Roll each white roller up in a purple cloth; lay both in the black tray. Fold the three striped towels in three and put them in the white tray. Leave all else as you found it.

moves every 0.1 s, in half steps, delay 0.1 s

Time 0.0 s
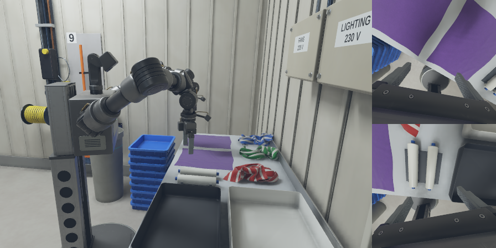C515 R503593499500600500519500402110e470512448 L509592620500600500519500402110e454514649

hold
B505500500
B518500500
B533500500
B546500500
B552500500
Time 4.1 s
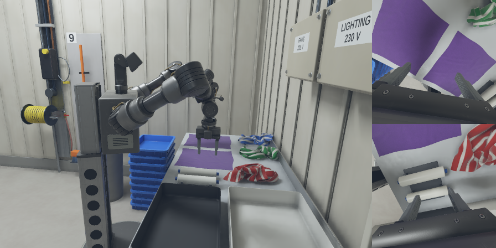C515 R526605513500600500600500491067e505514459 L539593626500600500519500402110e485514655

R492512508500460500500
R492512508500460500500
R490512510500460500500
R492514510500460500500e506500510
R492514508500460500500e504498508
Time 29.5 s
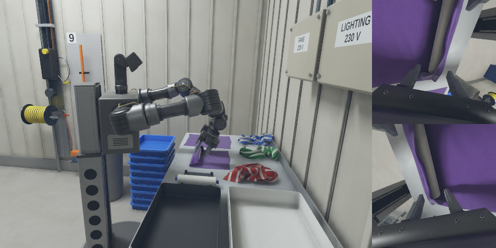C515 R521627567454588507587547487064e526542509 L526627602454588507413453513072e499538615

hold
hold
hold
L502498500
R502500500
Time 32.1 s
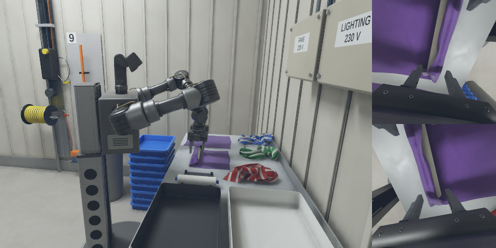C515 R516627568500600500599500485055e522532512 L521626603500600501401500514056e494528650

R498516500497500476500 L498516500495500476500e493498524
R498512500499500482500 L500510500497500482500e498502514
R502504498498500490500 L502504500e500502508
R506500498 L506500498
R510498498 L508498498
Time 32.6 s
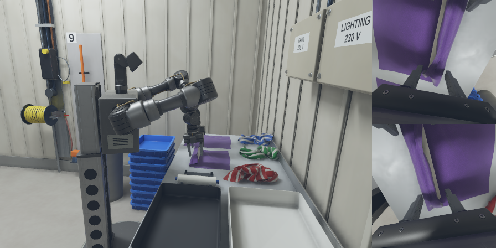C515 R516629568514599498598486485055e521531518 L521629602514599498402514514056e493528653

R512496498 L510496498
R510494498500500502500 L510496498
R508494498 L510494498500500502500
R508496498502500504500 L510494498500500504500
R510496498502500506500 L510496498502500506500
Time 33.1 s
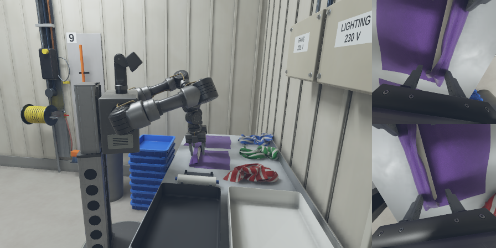C515 R519628567513599498598487485055e521531516 L523627602512599498402512514056e493528652

R512498498502500512500 L510500498502500512500
R512502498503500518500 L510502498503500518500
R510504498503500524500 L510504498503500522500
R510506498505500526500 L510506498505500526500
R508506498505500528500 L508506498505500530500
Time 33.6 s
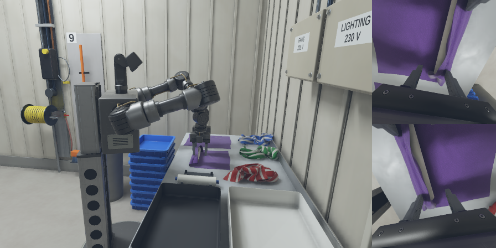C515 R522628567496600501599504485055e523534510 L526628602496600501401496514056e496530646

R506506498505500530500 L506506498505500532500
R504508498505500532500 L506508500505500532500
R504508500505500532500e506524496 L504510500505500530500
R506510498505500528500e504518502 L504510498505500526500
R506508500503500520500e502512506 L506506496503500520500
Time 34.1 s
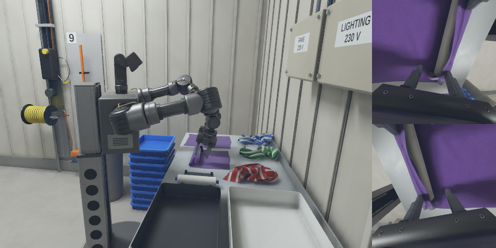C515 R523630567469595505594531486055e525540508 L528630602469595504406468514056e500536629

R506506498502500510500e502512504 L508504498
R508506498500500506500 L508506498502500504500
R510504498 L510506500502500502500
R512506498 L512506498
R510504498 L510504498
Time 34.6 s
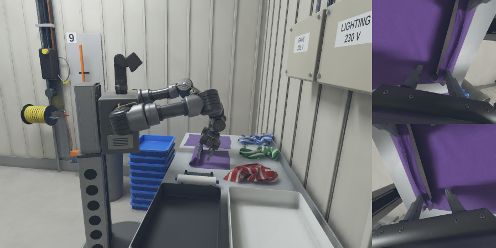C515 R526632566464593505592537486055e526542509 L530632601463593506408463513056e500540621

R508502498 L508502498500500500500
R504500500
hold
hold
hold
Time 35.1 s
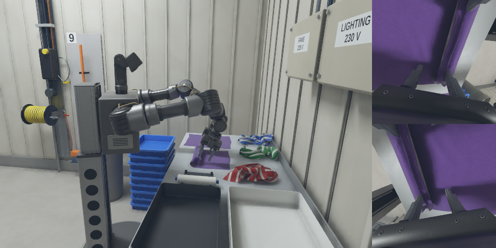C515 R527632566464593505592537486055e526543510 L531632601463593506408463513056e501541619

R502500500500500498500 L502500500500500498500
R506498498500500494500 L506500498498500494500
R510496498498500488500 L510498498498500488500
R514496498499500484500 L514496498497500484500
R514498498497500482500 L514496498497500482500
R514498498497500482500 L514498498497500482500
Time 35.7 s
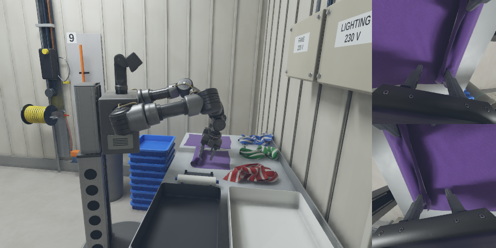C515 R530632566474596504595527486055e525540509 L534632601473596504405473514056e500539626

R512500498497500482500 L512500498497500482500
R510502498499500482500 L510502498497500482500
R506506498497500482500 L508506498499500482500
R506508498497500482500 L506508498497500482500
R504510498497500484500 L504508498497500484500
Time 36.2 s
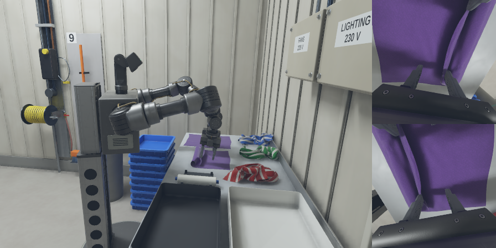C515 R532633565489599502598511485055e525538509 L536633600489599502402489514056e499537635

R504508500498500488500 L504508500498500488500
R502510500498500490500 L504510498498500490500
R502512498 L502512498498500492500
R500514498500500494500 L500512500
R500514500 L500514500498500496500
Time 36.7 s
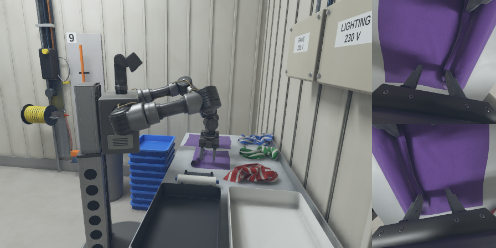C515 R533636565497600501599503485055e525539510 L537635600497600500401497515056e499538639

R500514500498500496500 L500514500500500496500
R502512500498500496500 L500512500500500496500
R500508500 L500510500
R500506500 L500506502
hold
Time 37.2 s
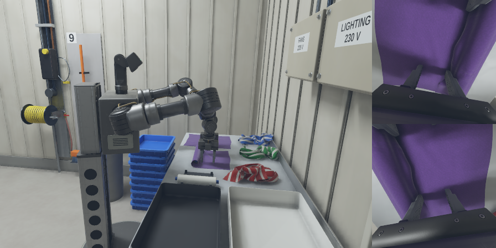C515 R533638565500600500599500485055e525541511 L537638600500600500401500515056e499540640

L500500500
hold
hold
R500494500 L500494500
R502488500 L502488500
R504480500e496480500 L504480500e494478498
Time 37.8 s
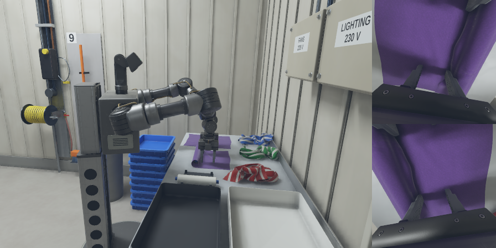C515 R533637565500600500599500485055e525540511 L537637600500600500401500515056e499539640

R504474500 L504476500e494478498
R502470500 L502470498
R498468498 L498466498
R498464500 L498464500
R496464500 L498464502
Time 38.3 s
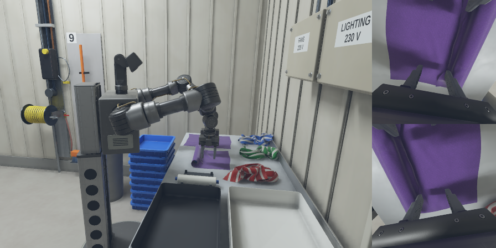C515 R533630565500600500599500485055e523534510 L538630600500600500401500514056e498533640

R496468500 L496470500
R496476500 L496476500
L498486500
R500496500
hold
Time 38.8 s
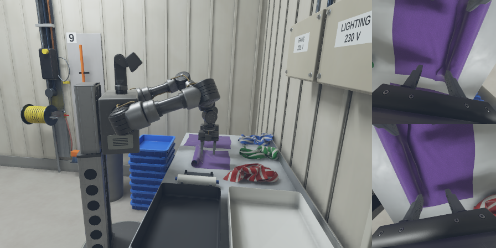C515 R533625565500600500599500485055e522531509 L537625600500600500401500515056e496530640

hold
R492498502500500500492 L492500502500500500492
R484496503 L482498503
R472496505 L472496505
R462498507500500500492 L462496507500500500492
R454498508 L454496506
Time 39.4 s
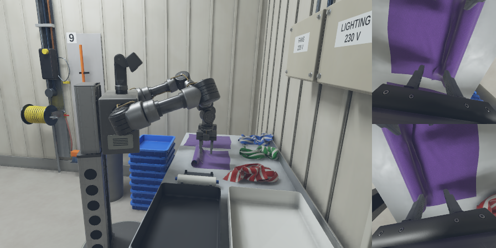C515 R528624566500600500599500485039e522531510 L532624601500600500401500515040e495529644

R450498508500500500492e496490510 L450496508500500500492e489484530
R446498508 L448498508e487484530
R448498508500500500492 L448498508500500500492
R452498506 L452500506
R460498505500500500492 L460498507500500500492
